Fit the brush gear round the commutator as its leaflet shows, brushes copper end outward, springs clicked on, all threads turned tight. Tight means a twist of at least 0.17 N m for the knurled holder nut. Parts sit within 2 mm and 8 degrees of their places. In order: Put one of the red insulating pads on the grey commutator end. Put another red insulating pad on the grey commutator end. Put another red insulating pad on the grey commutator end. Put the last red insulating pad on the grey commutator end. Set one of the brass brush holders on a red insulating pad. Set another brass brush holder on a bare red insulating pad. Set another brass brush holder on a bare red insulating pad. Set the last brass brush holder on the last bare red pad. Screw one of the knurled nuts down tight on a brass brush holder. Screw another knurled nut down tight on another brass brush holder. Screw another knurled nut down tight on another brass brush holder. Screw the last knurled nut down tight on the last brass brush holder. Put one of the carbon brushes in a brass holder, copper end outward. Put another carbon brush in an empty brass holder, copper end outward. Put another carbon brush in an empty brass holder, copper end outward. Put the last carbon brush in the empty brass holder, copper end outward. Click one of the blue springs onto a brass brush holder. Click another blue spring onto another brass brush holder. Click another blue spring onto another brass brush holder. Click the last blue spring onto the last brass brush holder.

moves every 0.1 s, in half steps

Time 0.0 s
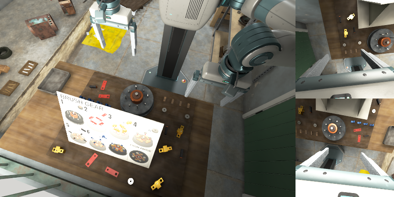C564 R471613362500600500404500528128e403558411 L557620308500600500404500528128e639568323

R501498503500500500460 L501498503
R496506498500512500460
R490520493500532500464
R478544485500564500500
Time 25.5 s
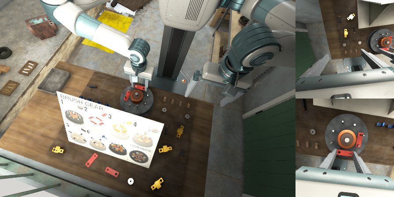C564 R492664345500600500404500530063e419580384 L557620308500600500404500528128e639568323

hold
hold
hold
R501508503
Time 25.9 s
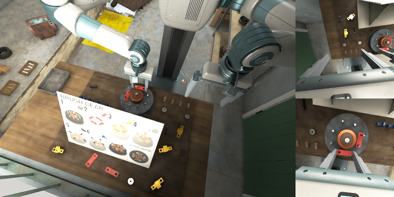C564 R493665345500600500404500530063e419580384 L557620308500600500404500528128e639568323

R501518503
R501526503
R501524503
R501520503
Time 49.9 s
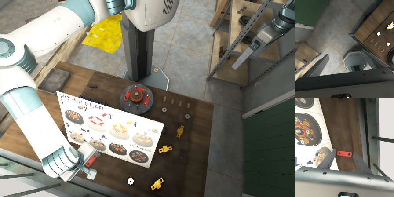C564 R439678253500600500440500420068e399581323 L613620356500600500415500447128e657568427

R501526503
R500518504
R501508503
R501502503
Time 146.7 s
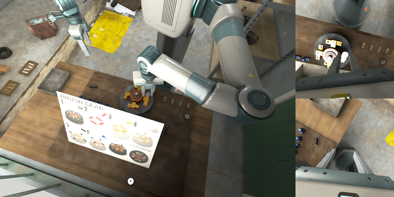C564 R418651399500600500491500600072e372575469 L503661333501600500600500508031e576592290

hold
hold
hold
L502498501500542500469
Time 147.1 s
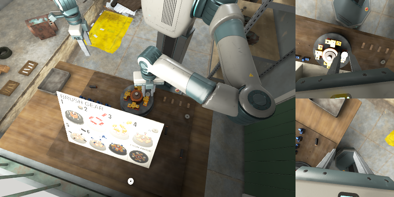C564 R418651399500600500491500600072e372575469 L503661333501600500600500507031e576592290

L502498501500584500500
L502498501500618500500
L502498501500630500500e500494500
L502498501500632500500
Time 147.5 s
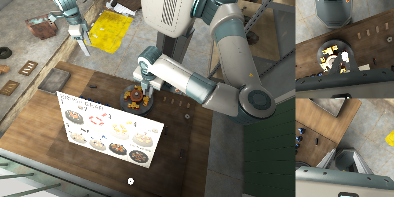C564 R418651399500600500491500600072e372575469 L503661333500600499584499445023e576592290

L502498501500632500500
L502498501500632500500e500492500
L502498501501632498500
L502498501501632498500
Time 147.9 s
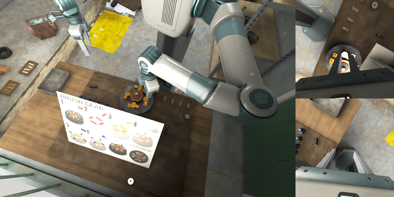C564 R419651399500600500491500600072e372575469 L503661333500600499522499403023e576590290

L502498501501632498500e498492499
L502498501500634500500
L502498501500634500500
L502498501500632500500e500494500
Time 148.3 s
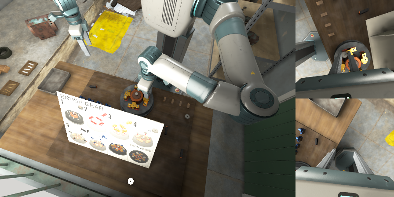C564 R418651399500600500491500600072e372575469 L503661333500600499448500415023e576589290

L502498501500632500500
L502498501501632498500
L502498501501632498500e498494499
L502498501501632498500
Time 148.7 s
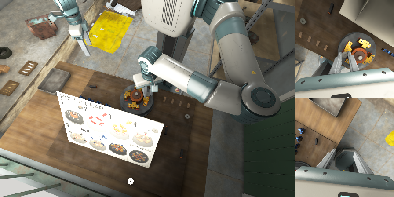C564 R419651399500600500491500600072e372575469 L503661333500600500406500465023e576588290

L502496501501632498500
L504496502501634498500e496490500
L504496502500634500500
L502496501498632499500
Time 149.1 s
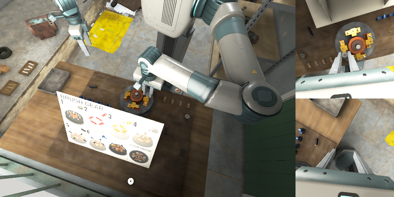C564 R418651399500600500491500600072e372575469 L503661333500600500413500549023e576587290

L502496501498632499500e496490500
L502496501498632499500
L502496501498626499500
L502496501498590499500
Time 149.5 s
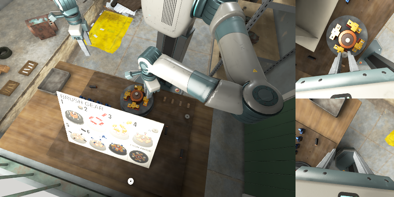C564 R418651399500600500491500600072e372575469 L503661333500600500469500595023e576586290

L502496501500550500500
hold
hold
hold
hold
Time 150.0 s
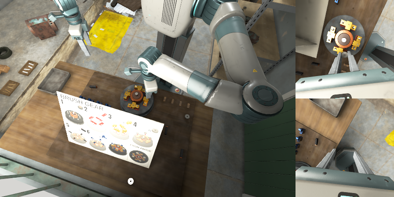C564 R418651399500600500491500600072e372575469 L503661333500600500482500598023e576586290

hold
hold
L502494501
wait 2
L501494503500544500500
L501494503500580500500e498490499
L501494503500578500500
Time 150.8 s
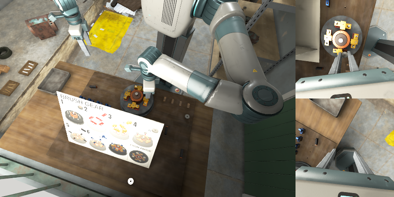C564 R418651398500600500491500600072e372575469 L503661333500600500500500600023e576586290

hold
hold
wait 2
L504494502500504500500
hold
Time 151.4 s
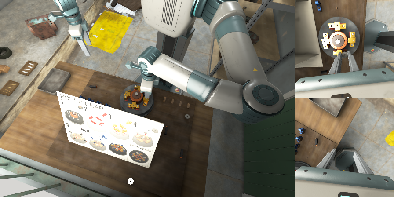C564 R419651398500600500491500600072e372575469 L503661333500600500519500598023e576585290

hold
hold
L502494501500472500510
L502494501500440500508
L502496501500414500500
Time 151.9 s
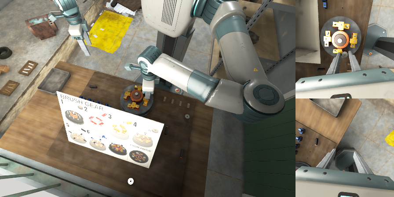C564 R418651399500600500491500600072e372575469 L503661333500600500507500600031e576585290

L502500501500406500500
L502500501500402500500e498504499
L504500502500408500500
L503498504500434500500
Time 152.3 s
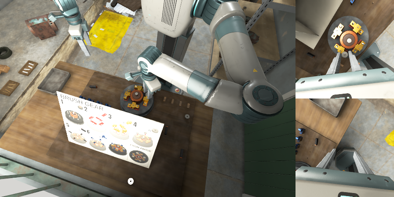C564 R418651399500600500491500600072e372575469 L503661333500600500453500588031e576586290

hold
L502498501500488500500
hold
hold
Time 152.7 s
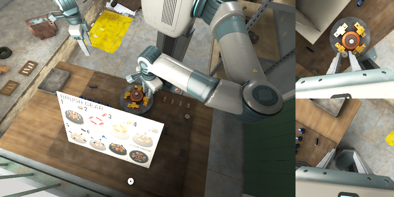C564 R418651399500600500491500600072e372575469 L503661333500600500440500580031e576586290

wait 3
L503500504
hold
hold
L502500501
hold
hold
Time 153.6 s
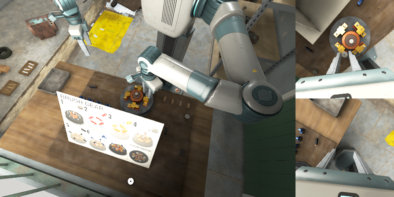C564 R418651399500600500491500600072e372575469 L503661333500600500440500580031e576586290

L502498501500524500469
L502498501500550500500
L501498503500572500500
L501498503500574500500e496494500
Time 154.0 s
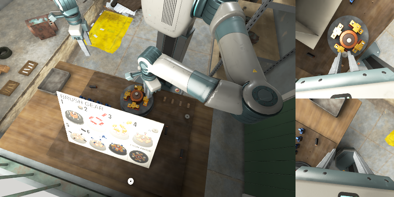C564 R419651399500600500491500600072e372575469 L503661333500600500454500589023e576586290

L502498501500554500500
L501498503499530502500
hold
hold
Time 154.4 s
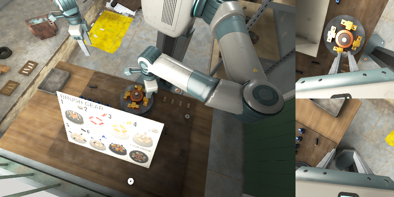C564 R418651399500600500491500600072e372575469 L503661333500600500480500598023e576586290

L501498503500504500500
hold
hold
hold
L501498503500546500500
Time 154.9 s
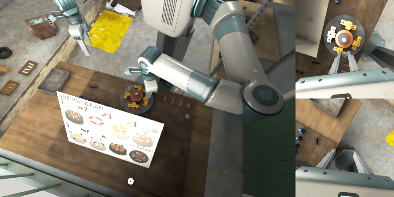C564 R419651399500600500491500600072e372575469 L503661333500600500481500598023e576585290

L501498503500582500500
L501498503500580500500
L501498503500548500500
hold
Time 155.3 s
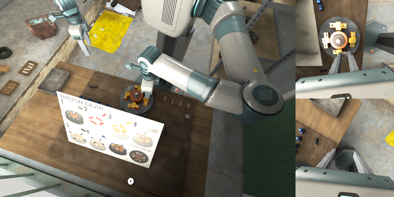C564 R419651399500600500491500600072e372575469 L503661333500600500518500598023e576586290

hold
hold
hold
L501498503500502500510
hold
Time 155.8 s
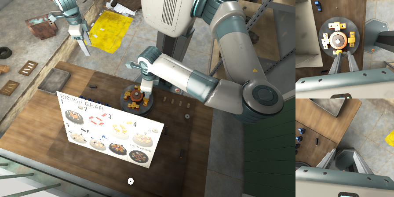C564 R418651399500600500491500600072e372575469 L503661333500600500520500598029e575586290

hold
hold
L504490500
L504472500500498500500
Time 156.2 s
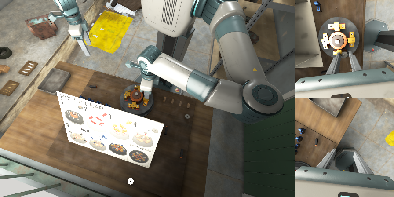C564 R418651399500600500491500600072e372575469 L503661333500600500521500598033e575585290

L524462492500478500500e531474500
L555466478500444500500e570478503
L589484463500410500500e612490508
L611504454500388500500e641506515
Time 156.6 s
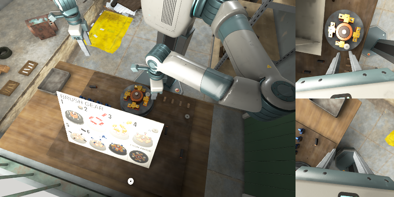C564 R418651399500600500491500600072e372575469 L512656329500600500487500599033e585582290

L620522449500380500500e648520525
L623542449500376500500e652528536
L620550449500376500500
L620558449500376500500
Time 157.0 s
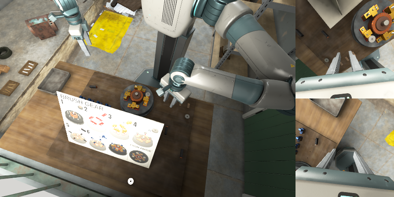C564 R419651399500600500491500600072e372575469 L532663320500600500425500566033e611586296

L617556452500380500500
L611554454500386500500
L598546459498398499500
L584540465498412499500
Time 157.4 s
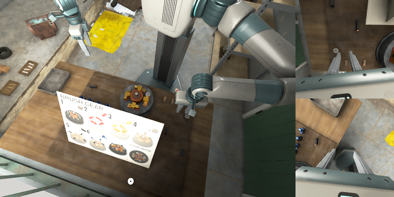C564 R419650398500600500491500600072e372575469 L550672313500600500400500507033e633590307

L564530473498432499500
L546522483500452500500
L530512488500470500500
hold
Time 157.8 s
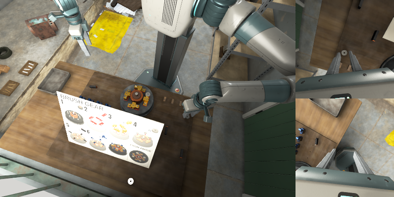C564 R419651398500600500491500600072e372575469 L558676309500600500402500479033e641591313

hold
hold
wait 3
L498498504
hold
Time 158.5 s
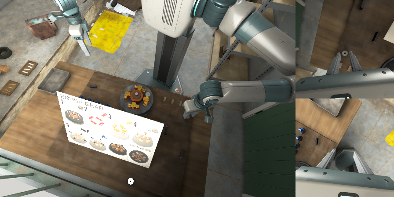C564 R419651398500600500491500600072e372575469 L558676309500600500402500478033e642591313

hold
hold
hold
L501512503
L501524503
